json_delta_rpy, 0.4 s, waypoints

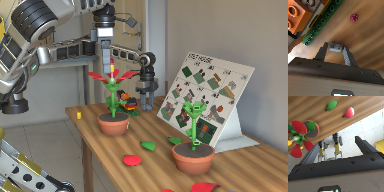R 363 -177 280, 0 0 -100, 0 -100 0, 110. L 547 246 18, -1 0 -100, 69 73 -1, 47. Base. Camera 338 -1297 475, 12 96 -26, 99 -13 -2

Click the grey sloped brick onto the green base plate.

{"right": {"position": {"x": -0.1, "y": -0.1, "z": 0.0}}, "left": {"position": {"x": 0.3, "y": -0.2, "z": 0.0}, "rotation": {"roll": 0.4, "pitch": -0.3, "yaw": 0.0}, "grip": 0.07}}
